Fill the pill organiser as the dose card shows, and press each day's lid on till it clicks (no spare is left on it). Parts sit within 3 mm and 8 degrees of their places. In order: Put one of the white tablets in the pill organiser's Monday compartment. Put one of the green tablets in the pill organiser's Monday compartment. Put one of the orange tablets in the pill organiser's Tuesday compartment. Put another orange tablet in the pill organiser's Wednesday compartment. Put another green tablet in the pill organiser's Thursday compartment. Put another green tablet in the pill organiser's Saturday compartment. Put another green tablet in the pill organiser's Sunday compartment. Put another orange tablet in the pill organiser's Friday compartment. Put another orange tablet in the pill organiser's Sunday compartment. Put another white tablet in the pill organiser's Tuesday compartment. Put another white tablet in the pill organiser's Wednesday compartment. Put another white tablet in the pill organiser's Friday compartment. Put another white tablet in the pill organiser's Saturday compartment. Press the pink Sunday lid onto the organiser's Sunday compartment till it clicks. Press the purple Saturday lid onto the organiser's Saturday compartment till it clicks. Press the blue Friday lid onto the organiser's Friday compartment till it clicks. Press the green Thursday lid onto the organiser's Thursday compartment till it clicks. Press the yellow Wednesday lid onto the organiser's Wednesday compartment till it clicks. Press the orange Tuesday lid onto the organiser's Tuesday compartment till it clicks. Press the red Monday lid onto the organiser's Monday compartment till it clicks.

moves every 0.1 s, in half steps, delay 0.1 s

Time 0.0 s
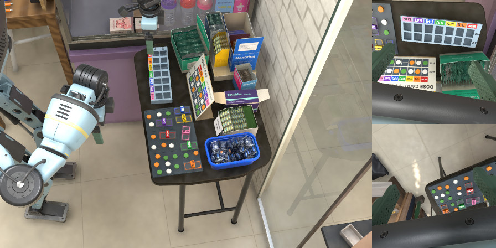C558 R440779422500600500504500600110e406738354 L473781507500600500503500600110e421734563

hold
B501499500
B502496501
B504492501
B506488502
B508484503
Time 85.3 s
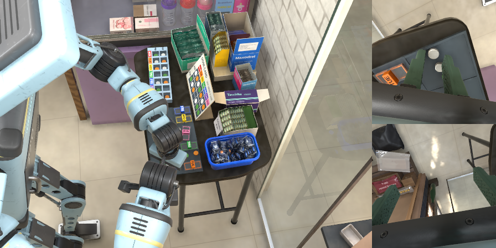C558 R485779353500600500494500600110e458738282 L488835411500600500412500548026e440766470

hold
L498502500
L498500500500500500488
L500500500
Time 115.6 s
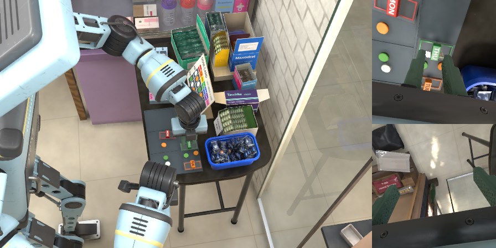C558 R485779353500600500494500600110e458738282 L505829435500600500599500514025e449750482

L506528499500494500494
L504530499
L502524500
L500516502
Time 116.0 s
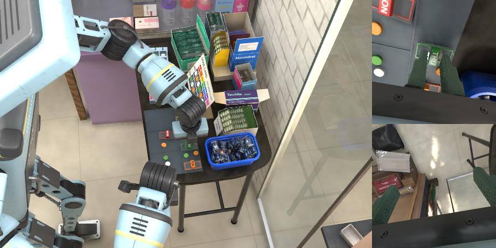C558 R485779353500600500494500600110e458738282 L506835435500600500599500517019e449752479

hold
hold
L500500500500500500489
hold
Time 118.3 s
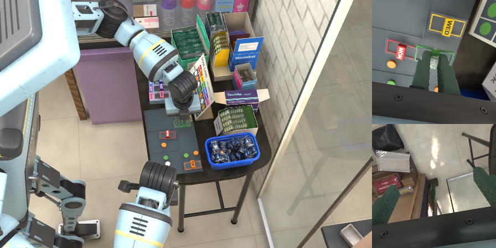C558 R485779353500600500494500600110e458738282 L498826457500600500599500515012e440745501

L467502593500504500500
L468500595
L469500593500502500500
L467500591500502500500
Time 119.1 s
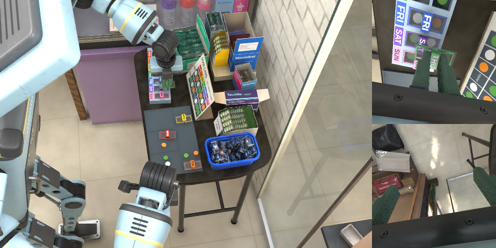C558 R485779353500600500494500600110e458738282 L484826496501600500599499511012e421737520

L473506578500502500500
L479504559500504500500
L488506532
hold
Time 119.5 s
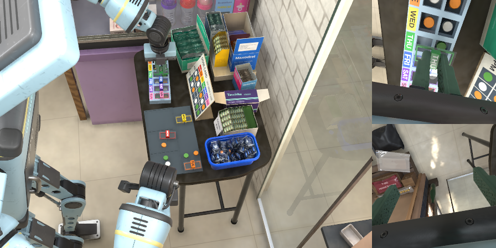C558 R485779353500600500494500600110e458738282 L479827512500600500600500509012e413733525

hold
hold
hold
L498510500
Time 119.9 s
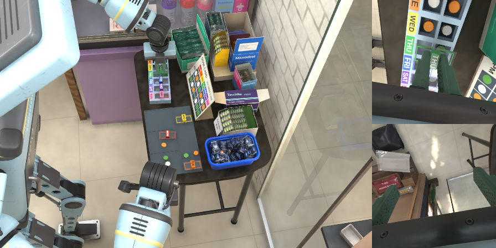C558 R485779353500600500494500600110e458738282 L479827512500600500600500509012e414733525

L496520499500502500500
L498520500
L500512500
L500510498
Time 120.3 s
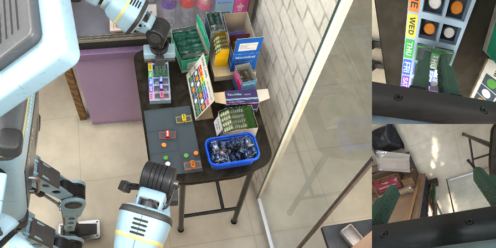C558 R485779353500600500494500600110e458738282 L478831512500600500600500508012e414735524

L500514498
L500522500
L500528500
L500526500
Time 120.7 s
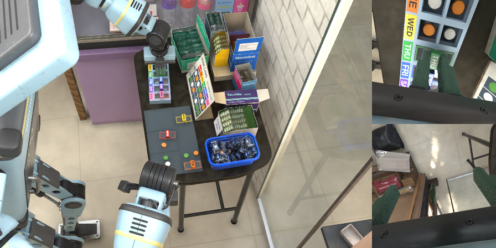C558 R485779353500600500494500600110e458738282 L479833511500600500600500508012e415736523

hold
hold
hold
L500512500
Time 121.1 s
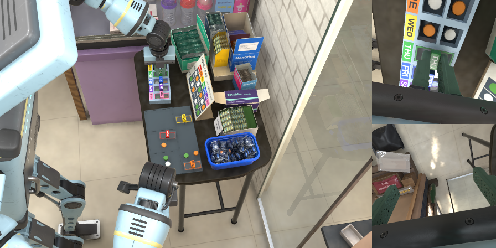C558 R485779353500600500494500600110e457738282 L478833512500600500600500508012e415736523

L500502500500500500514
L500500500
hold
hold
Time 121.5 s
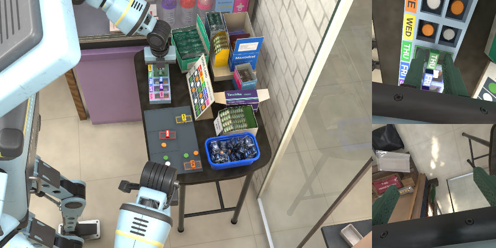C558 R486779353500600500494500600110e458738282 L479833511500600500600500508026e415736523

L498498500
L500480498
L507464489
L521468458500498500500
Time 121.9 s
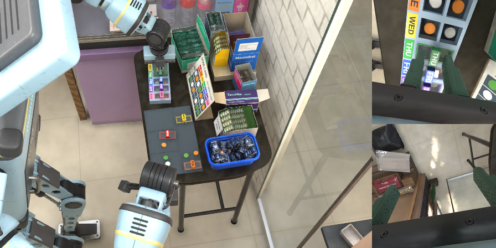C558 R486779353500600500494500600110e458738282 L479830511500600500600500508026e414735523

L535482424500496500500
L543492408500496500500
L544498406500496500500e554520466
L544500404500496500500e558520459
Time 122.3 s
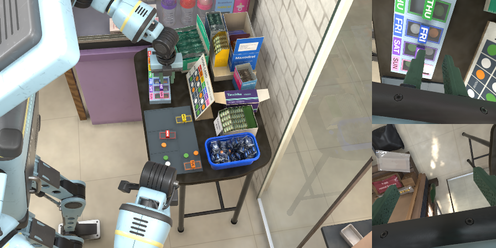C558 R485779353500600500494500600110e458738282 L488827492500600500599500511026e423738518

L544500406500496500500e555524452
L545502402500496500500e555524446
L542508405500494500500
L536512420
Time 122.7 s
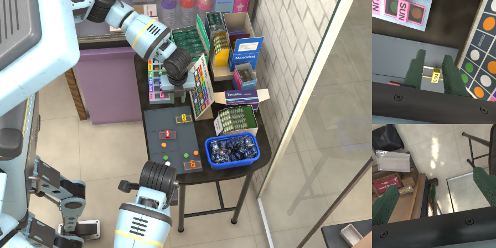C558 R485779353500600500494500600110e458738282 L496827473500600500599500514026e432742510

L529512441500496500500
L514508468
L502502490
hold
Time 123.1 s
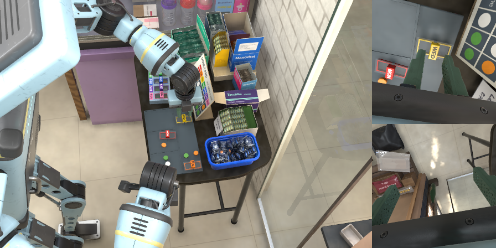C558 R486779353500600500494500600110e458738282 L501829462500600500599500516026e440746500

hold
hold
hold
L500514502500498500500
L500528502500498500493
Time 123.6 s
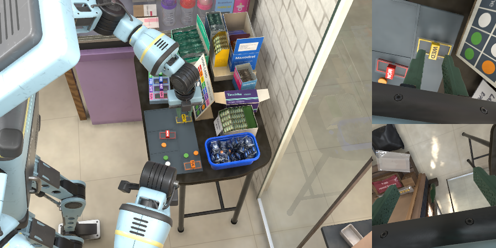C558 R485779353500600500494500600110e458738282 L501830463500600500599500517026e440746500

L500532500
L500526500
L500514500
hold
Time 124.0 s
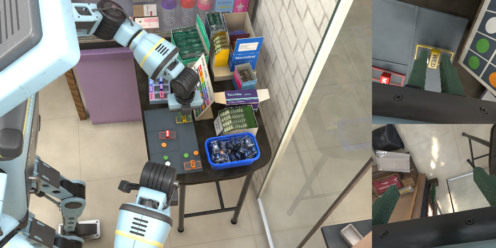C558 R485779353500600500494500600110e458738282 L501835463500600500599500517019e440749498

hold
L500500500500500500489
hold
hold
hold
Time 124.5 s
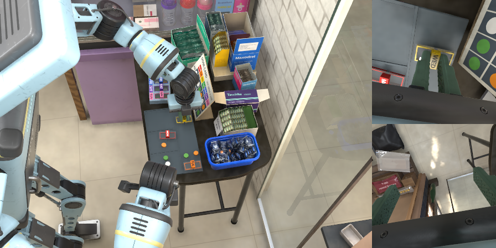C558 R485779353500600500494500600110e458738282 L501835463500600500599500517012e440749497

hold
L500500500500500500496
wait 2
L500478500
L499458506
L487456536
L471466569500502500500
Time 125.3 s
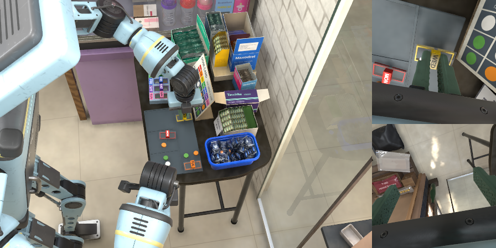C558 R485779353500600500494500600110e458738282 L501829464500600500599500517012e438745502

L464482588498504500500e454470561
L462496594498506500500e454472554
L462500594
L460502593501504502500
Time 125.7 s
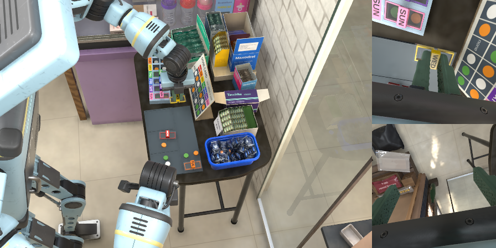C558 R485779353500600500494500600110e458738282 L493826483501600500599499514012e427740515

L462500594501504502500
L462500596500504500500
L462502596500504500500
L463504592500504500500
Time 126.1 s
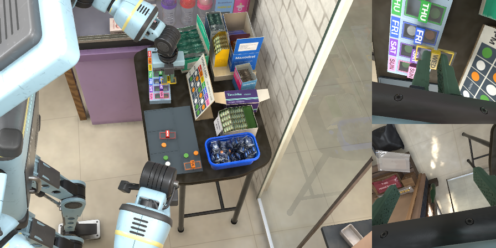C558 R485779353500600500494500600110e458738282 L484826504500600500599500511012e417735522

L469506577500504500500
L475506560500504500500
L486504532
L498500510
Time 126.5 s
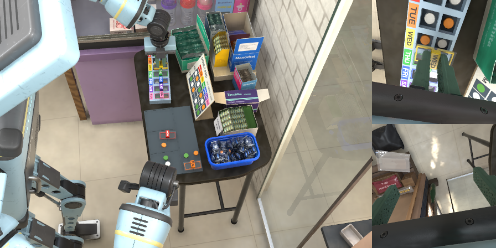C558 R485779353500600500494500600110e458738282 L478827519500600500600500508012e412733525

L500500502
hold
hold
hold
L500512500
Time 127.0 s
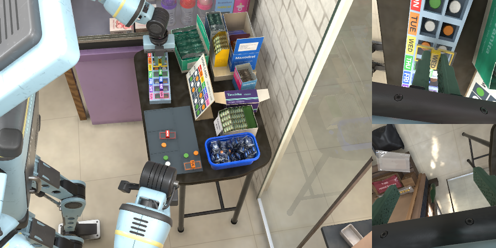C558 R485779353500600500494500600110e458738282 L478827520500600500600500508012e412733525

L500522498
L500520498
L500512500
L500510500
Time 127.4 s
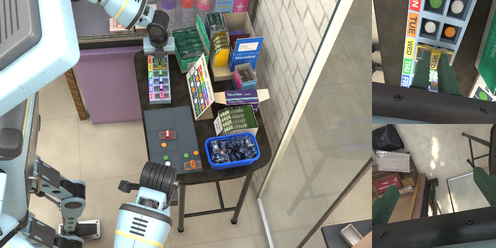C558 R485779353500600500494500600110e458738282 L478831520500600500600500508012e413735524

L500514500
L500522500e510506494
L500526500
L500530500
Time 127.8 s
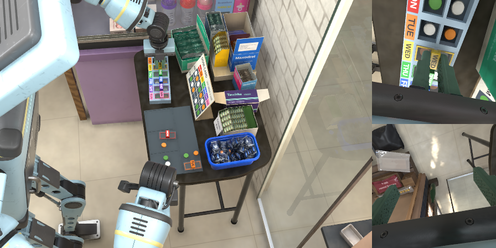C558 R485779353500600500494500600110e458738282 L478833520500600500600500508013e414736523

L500526500500502500500
hold
hold
L500512498
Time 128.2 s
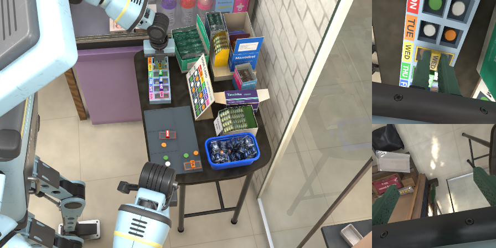C558 R485779353500600500494500600110e458738282 L478833520500600500600500508013e414736523

L500502498500502500513
L500500498
hold
hold
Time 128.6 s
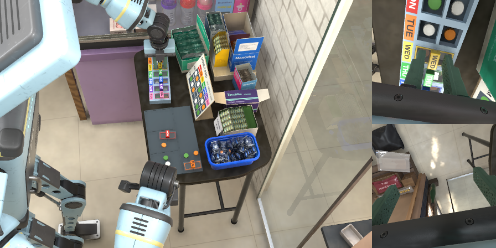C558 R485779353500600500494500600110e458738282 L478833520500600500600500507025e414735524

L499498498
L500482498
L504466493
L512466460500498500500
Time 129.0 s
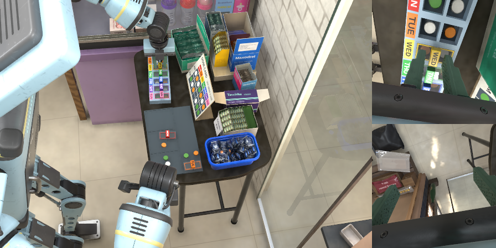C558 R486779353500600500494500600110e458738282 L478829519500600500600500507026e413734525

L521480425
L527492408500498500500
L530498404500496500500
L530500402e542518471
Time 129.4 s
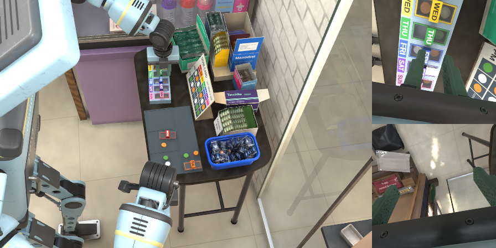C558 R485779353500600500494500600110e458738282 L484827500500600500600500510026e418736521

L530500402500498500500e545518468
L530500402500498500500e546522464
L526502401500498500500e545524460
L528500402500498500500
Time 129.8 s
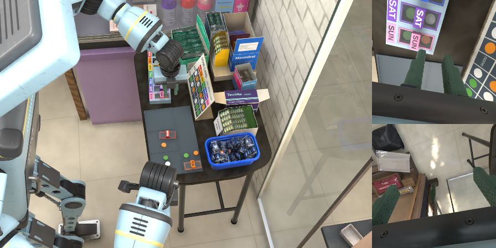C558 R485779353500600500494500600110e458738282 L490827479500600500599500511026e429741513

L530500402
L528502404500498500500
L528500402500496500500
L528500402
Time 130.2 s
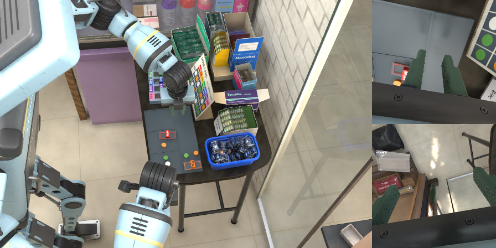C558 R485779353500600500494500600110e458738282 L497827457500600500599500513026e439746501

L530500402498498500500
L530500404e544510429
L528500402500498500500e544506422
L528504404e539508417
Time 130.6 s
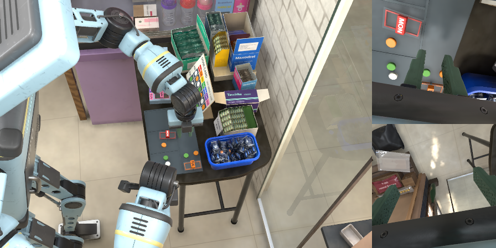C558 R485779353500600500494500600110e458738282 L503826435500600500599500515026e449749485

L525508405500498500500
L524510419
L519512441500498498500
L510510469
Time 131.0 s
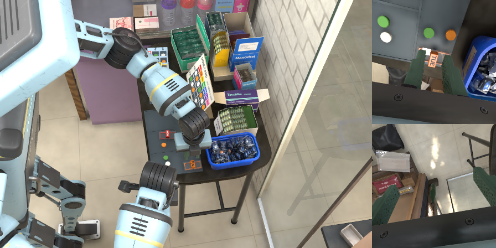C558 R485779353500600500494500600110e458738282 L508829418500600500599500516026e454751467

L502504490
hold
hold
L500514500
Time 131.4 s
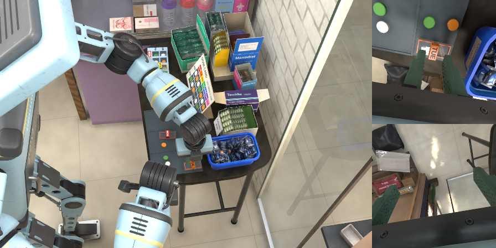C558 R485779353500600500494500600110e458738282 L509829416500600500599499516026e454751466

L500526500500498502493
L498530500
L500524500
L498514500
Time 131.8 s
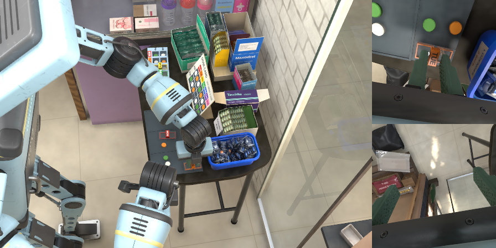C558 R485779353500600500494500600110e458738282 L509835416500600500599500517019e454753463

hold
hold
L502500500500500500489
hold
L500500500
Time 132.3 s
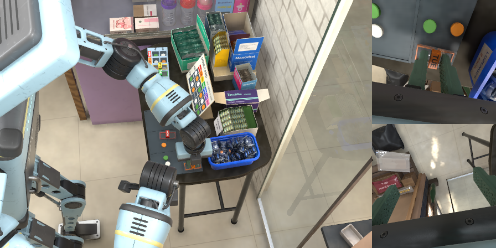C558 R485779353500600500494500600110e458738282 L509835416500600500599500517012e454753462

hold
hold
hold
L500476500500500500504
L498454508
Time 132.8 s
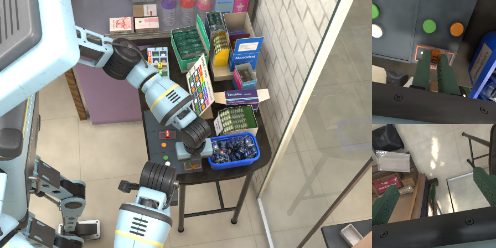C558 R485779353500600500494500600110e458738282 L508835416500600500599500517012e454753463

L489454543500502500500
L478470581500502500500e483484593
L473484600500502500500e471484600
L470494606e463488592
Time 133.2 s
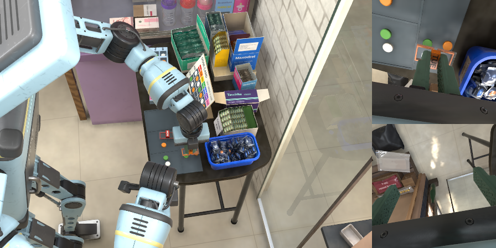C558 R485779353500600500494500600110e458738282 L505826431500600500599499516012e450749482

L470500604500502500500e458488586
L470502606500504500500
L469502608
L469500608
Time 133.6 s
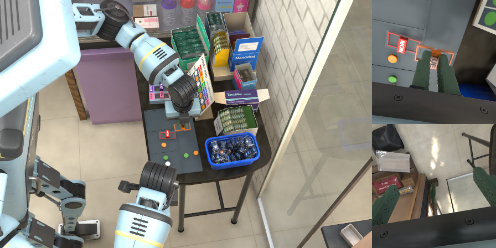C558 R485779353500600500494500600110e458738282 L498826455500600500599499514012e440746500

L470500604500502500500
L472500606
L472500606500502502500
L470500606500504502500
